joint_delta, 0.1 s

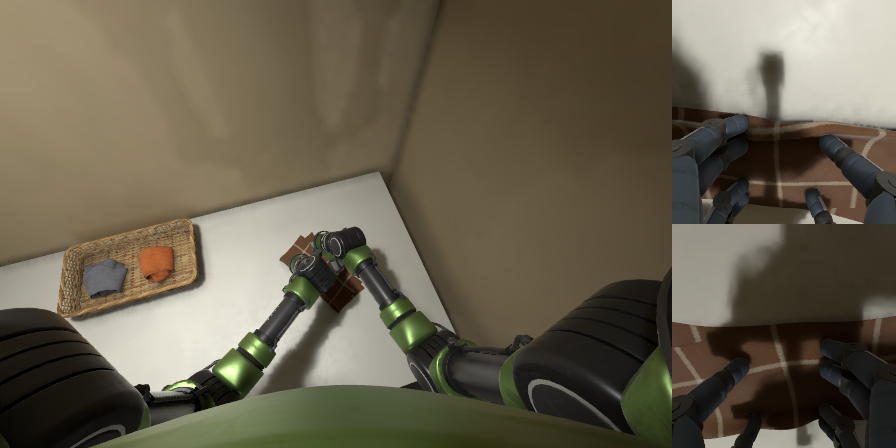R joints -28 0 83 19 -48 156, 444 10 818, -7 4 -100, -71 -70 2, 63, tips 0 -41 145, 12 40 147, -12 40 147. L joints -37 -9 92 -39 -76 -89, 390 65 818, 4 -8 -100, 71 70 -2, 64, tips 0 41 145, 12 -40 147, -12 -40 147. Torso joints 754. Base. Head -3 62. Camera 96 -3 1741, 47 -2 -88, -5 -100 0

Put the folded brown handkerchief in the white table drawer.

R501501494502503497501t500500500i500500500 L501501494502504500501t500500500i500500500m500500500 B500500500
